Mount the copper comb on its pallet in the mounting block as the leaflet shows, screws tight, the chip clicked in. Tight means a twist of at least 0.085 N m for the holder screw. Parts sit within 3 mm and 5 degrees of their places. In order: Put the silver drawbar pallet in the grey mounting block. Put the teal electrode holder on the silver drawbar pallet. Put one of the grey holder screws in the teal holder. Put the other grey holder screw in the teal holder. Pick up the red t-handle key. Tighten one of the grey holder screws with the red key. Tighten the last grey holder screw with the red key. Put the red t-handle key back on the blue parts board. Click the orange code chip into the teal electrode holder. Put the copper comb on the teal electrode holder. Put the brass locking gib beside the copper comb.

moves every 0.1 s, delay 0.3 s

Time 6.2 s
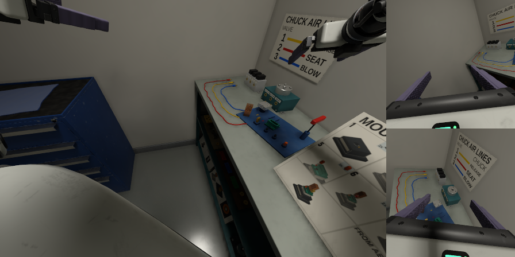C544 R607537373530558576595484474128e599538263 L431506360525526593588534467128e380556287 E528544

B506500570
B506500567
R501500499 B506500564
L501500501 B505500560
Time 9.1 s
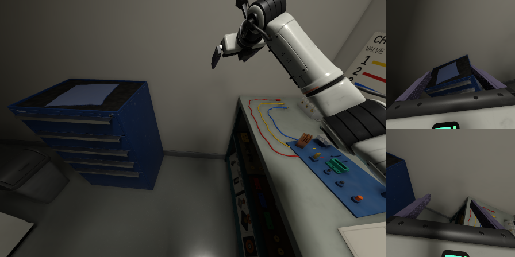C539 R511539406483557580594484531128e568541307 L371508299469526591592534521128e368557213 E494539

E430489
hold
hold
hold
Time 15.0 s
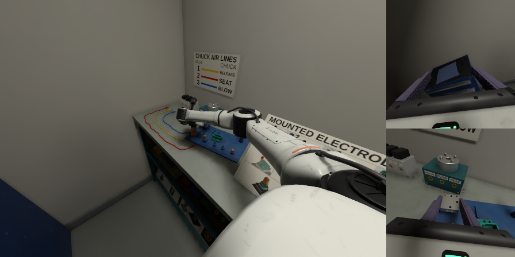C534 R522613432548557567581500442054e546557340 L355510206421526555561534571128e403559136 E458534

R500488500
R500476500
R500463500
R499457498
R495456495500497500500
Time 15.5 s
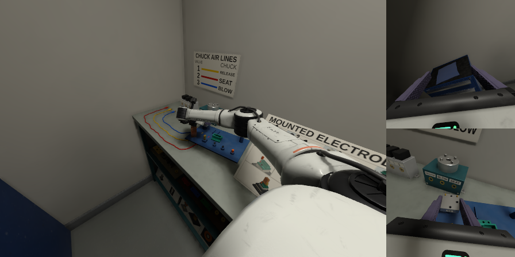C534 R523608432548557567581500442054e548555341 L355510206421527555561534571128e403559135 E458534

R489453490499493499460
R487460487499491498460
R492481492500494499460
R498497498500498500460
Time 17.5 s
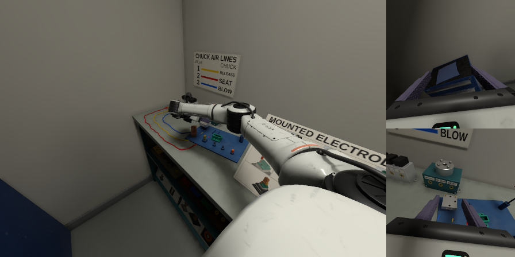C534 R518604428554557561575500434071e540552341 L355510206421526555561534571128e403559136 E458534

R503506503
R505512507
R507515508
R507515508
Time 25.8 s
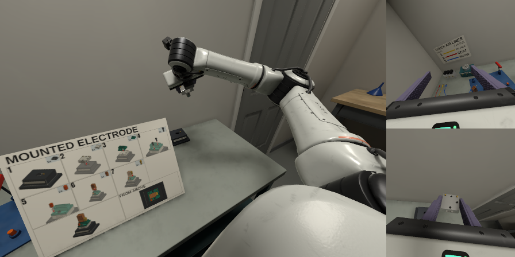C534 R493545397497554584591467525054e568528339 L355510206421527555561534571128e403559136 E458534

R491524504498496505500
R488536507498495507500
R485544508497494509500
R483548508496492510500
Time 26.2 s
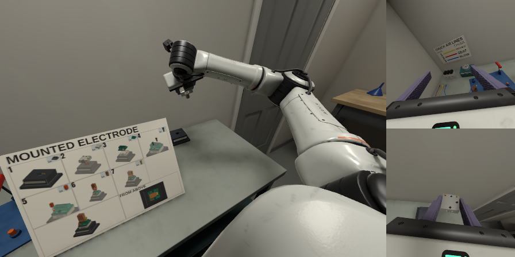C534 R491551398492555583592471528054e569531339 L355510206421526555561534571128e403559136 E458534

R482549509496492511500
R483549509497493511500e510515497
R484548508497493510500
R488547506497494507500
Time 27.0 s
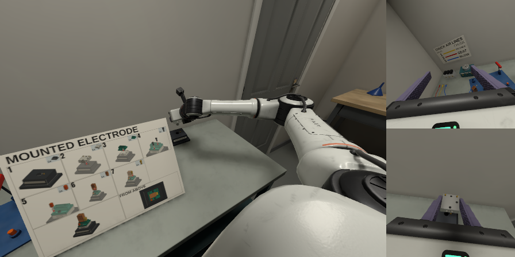C534 R478594405462557573588499547054e576547338 L355510206421527555561534571128e403559135 E458534

R500502499
hold
hold
hold
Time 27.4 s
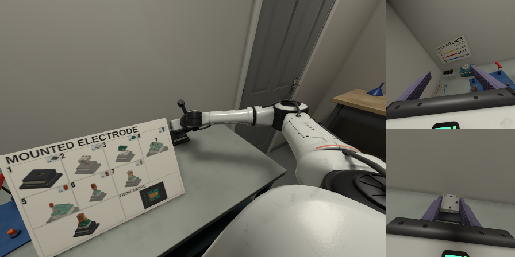C534 R478601405461557572588500547054e575549338 L355510206421526555561534571128e403559136 E458534

hold
hold
R500497500
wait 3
R500501499500500500500
R500503499
R500505500
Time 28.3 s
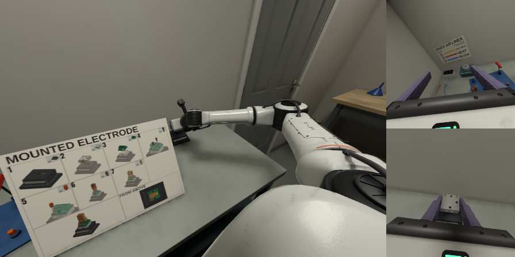C534 R478601405461557572588500547054e575549338 L355510206421526555561534571128e403559136 E458534

R500506500
R500508499
R500510499
R500511499
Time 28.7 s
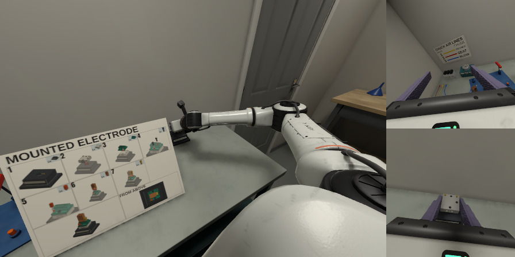C534 R478603405462558572588500547054e575550338 L355510206421526555561534571128e403559136 E458534

R500509499
R500506499500500500500e497499501
R500503500
R500501499
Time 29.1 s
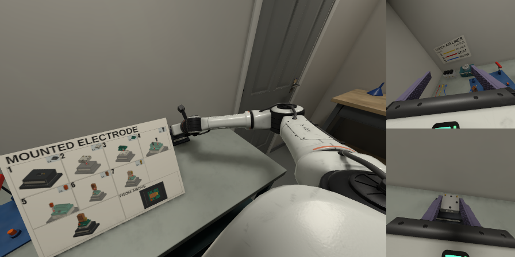C534 R477608405462557572588500547054e574552338 L355510206421527555561534571128e403559135 E458534

hold
hold
hold
hold
hold
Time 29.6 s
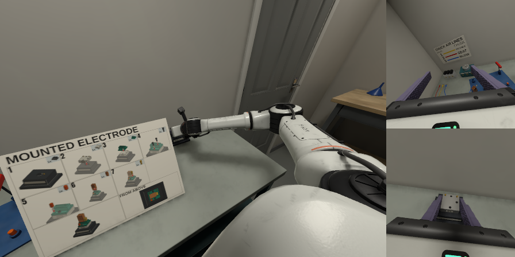C534 R477610405462557572588500547054e574552338 L355510206421526555561534571128e403560136 E458534

R500499499
hold
hold
R500500499500500500511
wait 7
R503496498
R505487492
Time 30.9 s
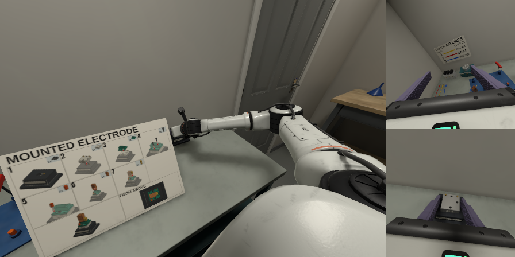C534 R477610405461557572588500547065e574552338 L355510206421526555561534571128e403560136 E458534

R506476488
R507468488
R504462488499498499500
R500456488498495497500
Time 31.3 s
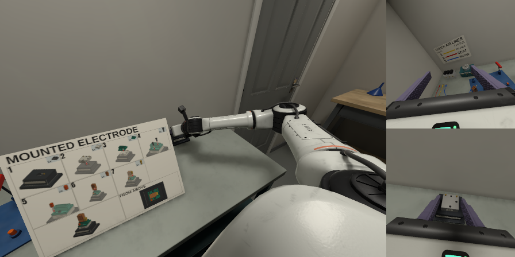C534 R479604402461557572588500547065e577550337 L355510206421526555561534571128e403560136 E458534

R494453488496492495500
R488453487494488494500e496479502 Le500499500
R484454487493485493500
R484455487493485492500
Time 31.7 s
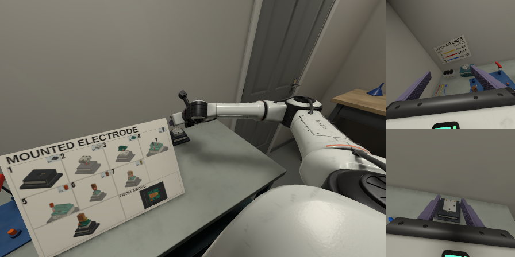C534 R479585396459561568585498553065e581544336 L355510206421526555561534571128e403560136 E458534

R485456487493485492500
R485457487494485493500
R487463488495487494500
R491472491496491495500
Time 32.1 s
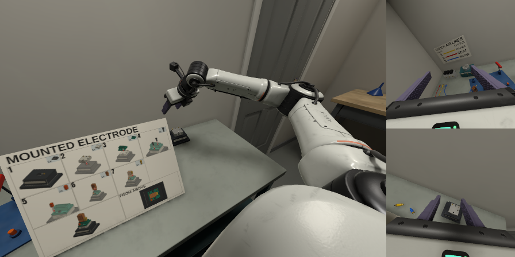C534 R472565390453573550570496572065e574535338 L355510206421526555561534571128e403559136 E458534

R495483495497494497500
R498493498
hold
hold
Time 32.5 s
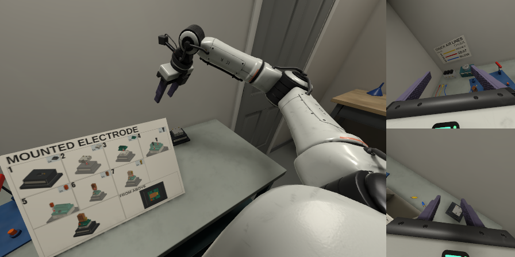C534 R468552386452579538557496582065e566529339 L355510206421526555561534571128e403559136 E458534

hold
hold
hold
R500501502
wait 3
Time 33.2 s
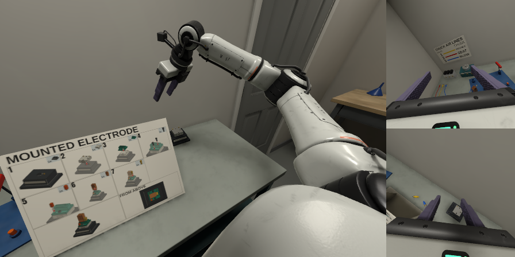C534 R468551386452579538557496582065e566529339 L355510206421526555561534571128e403559136 E458534

B500500502
B500500508
B500500517
B500500526
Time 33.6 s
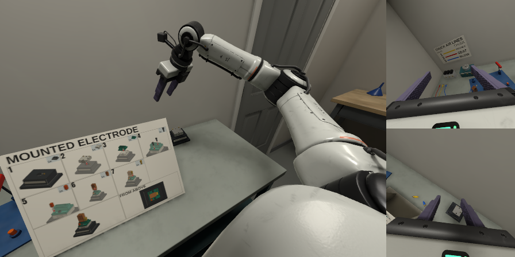C534 R468552387452579538557496582065e566529339 L355510206421526555561534571128e403559136 E458534

R499500499 L500500499 B500500534
L500500499 B500500542
L500500499 B500500549
R499500500 B500500556
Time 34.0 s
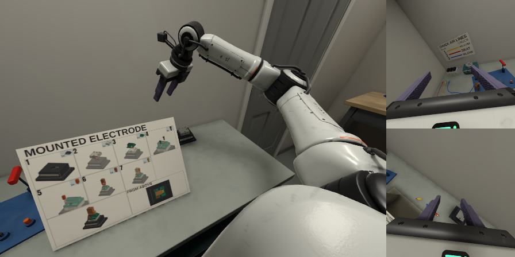C534 R468552386452579538557496582065e566529339 L355510206421526555561534571128e403559136 E458534

L500500499 B500500562
B500500567
B500500571
R499500499 L500500499 B500500574
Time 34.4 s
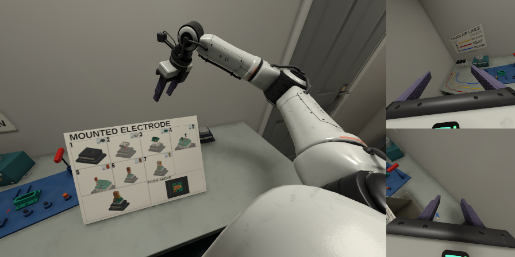C534 R468552386452579538557496582065e566529339 L355510206421526556561534571128e403560136 E458534

B500500577
B500500579
B500500579
B500500578
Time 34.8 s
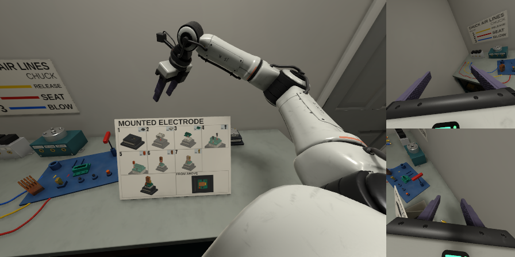C534 R467552386452579538557496582065e565529339 L355510206421526556562534571128e403560136 E458534

B500500577
B500500575
B500500572
B500500568
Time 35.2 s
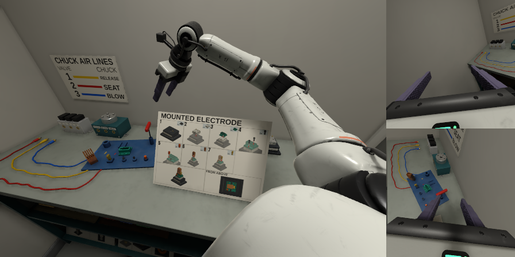C534 R467552386452579538557496582065e565529339 L355510206421526556562534571128e403560136 E458534

B500500562
R501500500 L500500501 B500500556
B500500550
R501500501 B500500543
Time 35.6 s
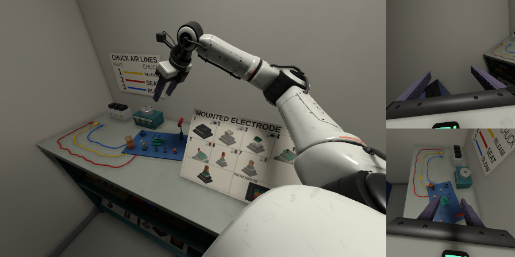C534 R467552386452579538557496582065e565529340 L355510206421526556562534571128e403560136 E458534

B500500535
L500500501 B500500527
R501500500 B500500518
R502500500 L500500502 B500500509
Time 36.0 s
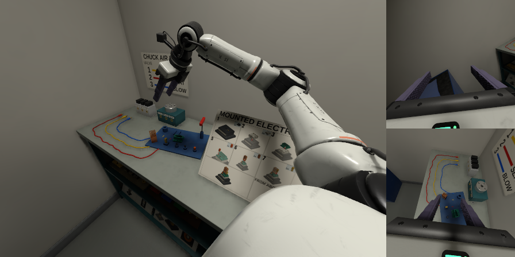C534 R468552386452579538557496582065e566529340 L355510206421526556562534571128e403560136 E458534

hold
hold
hold
hold
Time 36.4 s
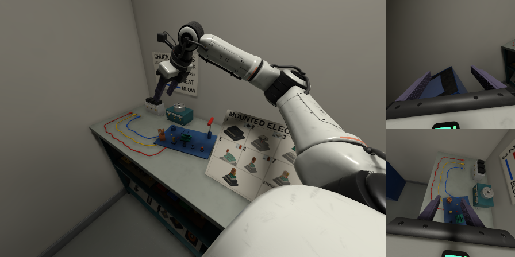C534 R468552386452579538557496582065e566529339 L355510207421526556561534571128e403559136 E458534

R505510503498498497476
R510522507496497493500
R515533511494495489500
R518539513492494486500
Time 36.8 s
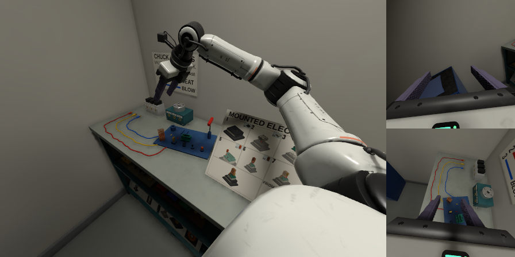C534 R469553387453580536556496583065e566529340 L355510207421526555561534571128e403559136 E458534

R520542513491494485500
R521543514491493485500
R521542514492493485500
R522542514492493485500
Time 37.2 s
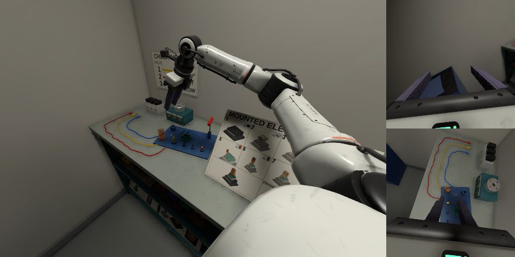C534 R477570392467592523548495588041e560531341 L355510207421526555561534571128e403559136 E458534

R522542514492494485500
R520542514492494485500
R516544511494495488500
R511545507497497493500
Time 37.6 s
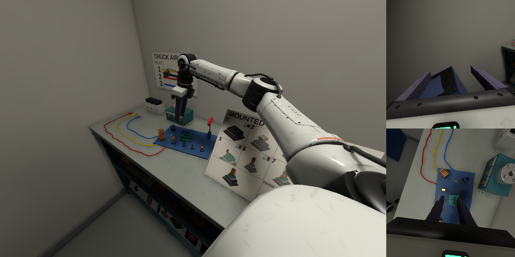C534 R485587398485598509538498592041e551534342 L355510207421526555561534571128e403559136 E458534

R506537505499499496500
R502526503
R499513501501500500500
hold
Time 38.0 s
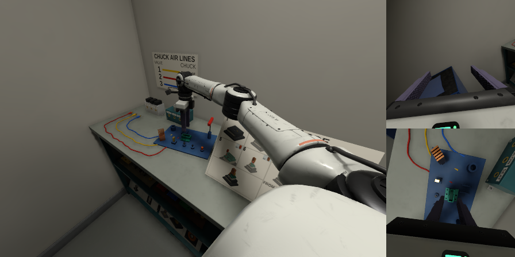C534 R492608402500600499532501595041e534541340 L355510207421526555561534571128e403559136 E458534

R500500500
hold
hold
hold
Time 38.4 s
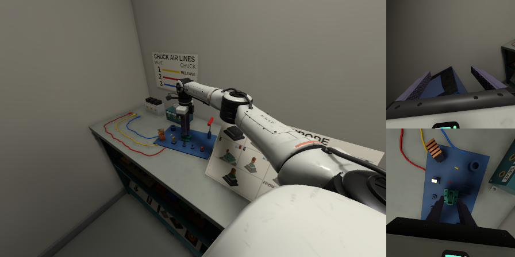C534 R491611402500600500532500595041e534543340 L355510207421526555561534571128e403559136 E458534

hold
R500499500
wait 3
R500507500
R500514500
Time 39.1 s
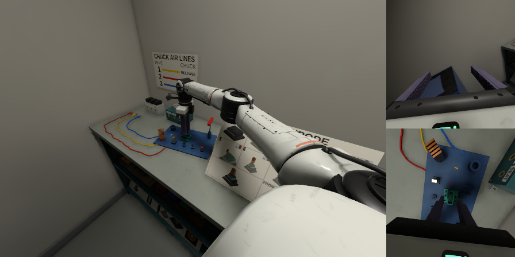C534 R492611402500600500532500595041e535543340 L355510207421526555561534571128e403559136 E458534

R500517500
R500516500
R500514500
R500511500
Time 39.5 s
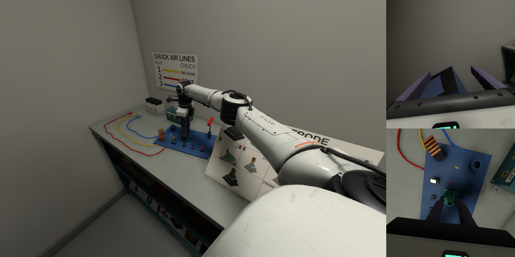C534 R492616402500600500532500595041e534545340 L355510207421526555561534571128e403559136 E458534

R500506500
hold
hold
R500500500500500500460
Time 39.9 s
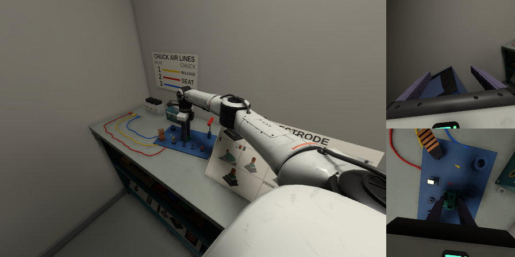C534 R492621402500600500532500595041e534548340 L355510207421526555561534571128e403559136 E458534

hold
hold
hold
hold
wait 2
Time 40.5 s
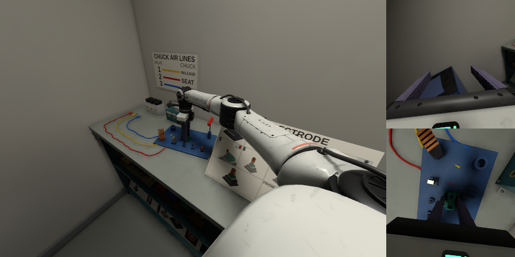C534 R492621402500600500532500595024e534548340 L355510207421526555561534571128e403559136 E458534

hold
R500488500
R500475500
R498461500499502501500
R495454498498505503500
R490460495496509505500
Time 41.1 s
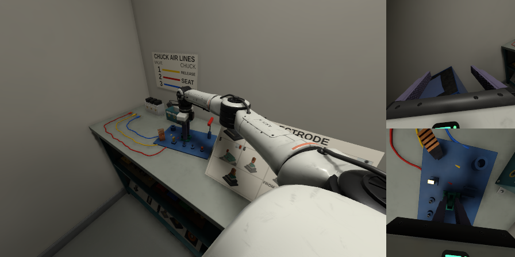C534 R492617402500600500532500595023e535545340 L355510207421526555561534571128e403559136 E458534

R487471494495513507500
R484476494494515509500
R484476494494515509500
R484477493494515509500
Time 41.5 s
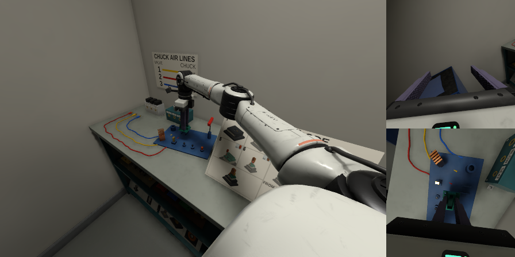C534 R488600401493600496542506591023e532538340 L355510207421526555561534571128e403559136 E458534

R484476494494515509500
R485476495494515509500
R484476495494515510500
R484476495494515510500
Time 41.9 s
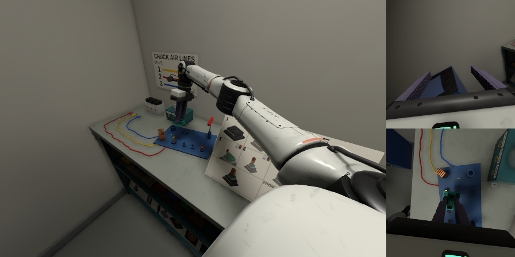C534 R481589398478597491560521577023e532534339 L355510207421526555561534571128e403559136 E458534

R485476495494515509500
R484476495494515509500
R484476496494515509500
R485476496494515509500
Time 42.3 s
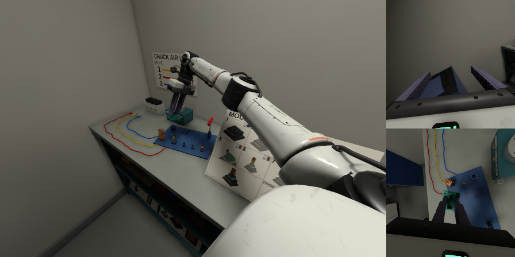C534 R474578396462592489572537559023e538532340 L355510207421526555561534571128e403559136 E458534

R485475496494515510500
R485475496494515510500
R485475496494515509500
R485476497494515509500
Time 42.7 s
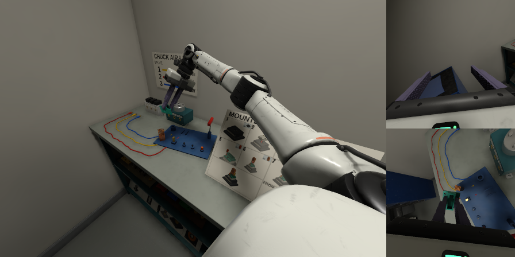C534 R467568394448585491577552537023e545532341 L355510207421526555561534571128e403559136 E458534

R485475497494515510500
R485475497494515510500e514497500
R485475497494515509500
R486475496494515509500
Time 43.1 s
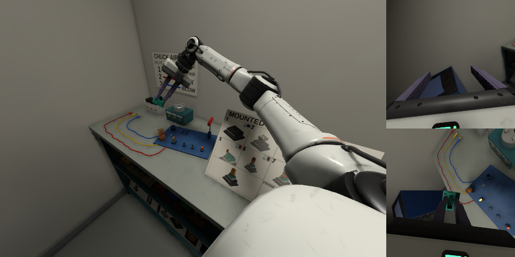C534 R461558392436577497576563516023e550533342 L355510207421526555561534571128e403559136 E458534

R486476497494515509500
R487476498494514509500
R487477498494514509500
R490481498496511507500
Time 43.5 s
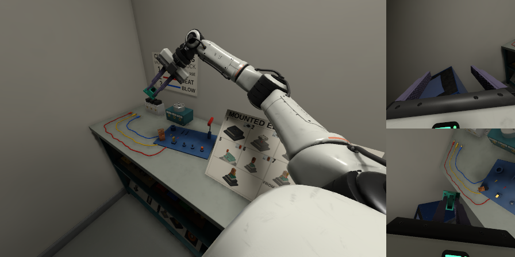C534 R454545391425566508565575490023e557532341 L355510207421526555561534571128e403559136 E458534

R493487498497507505500
R497494499498504503500
R499498500
hold
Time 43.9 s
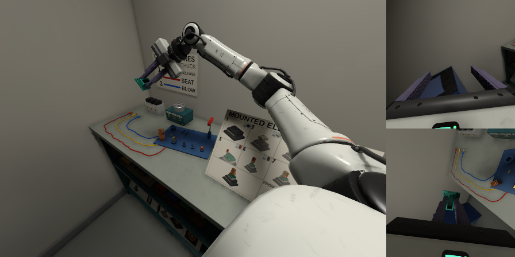C534 R449536390421558518553580473023e558530341 L355510207421526555561534571128e403559136 E458534

R500500500
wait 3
R500501501
hold
hold
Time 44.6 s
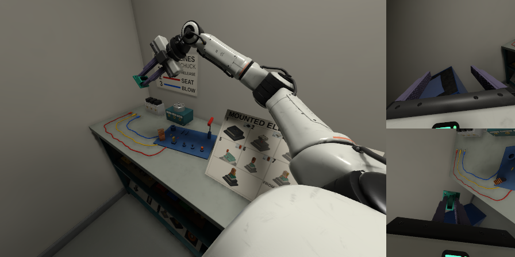C534 R448536390420557519551581470023e559530341 L355510207421526555561534571128e403559136 E458534

hold
B496500500
B484500500
B471500500
B465500500
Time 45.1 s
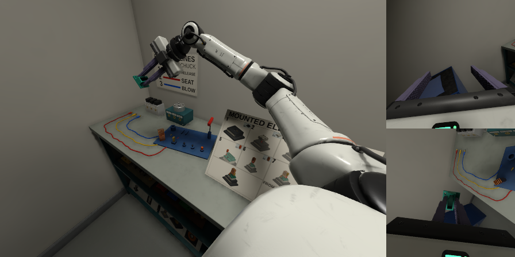C534 R448536390420557519551581470023e559531340 L355510207421526555561534571128e403559135 E458534

B471500500
B486500499
R498503503 B498500494
B503500485
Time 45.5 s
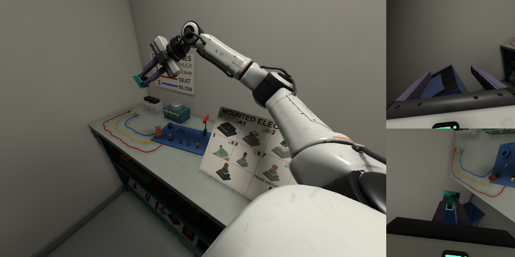C534 R448535390420557519551581471023e559531340 L355510207421526555561534571128e403560135 E458534

B503500473
R503498499 L502499500 B503500462
B503500452
L500500502 B503500443
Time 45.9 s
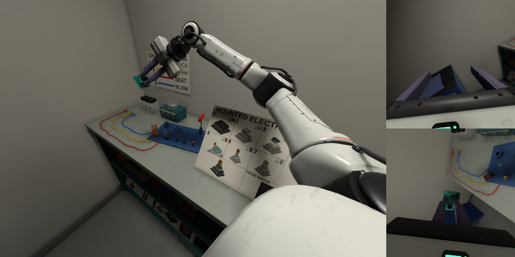C534 R448536390420557519551581470023e560530340 L355510207421527556562534571128e402559137 E458534

R501500501 B503500436
B503499431
L500500500 B504499427
L500500501 B504500425
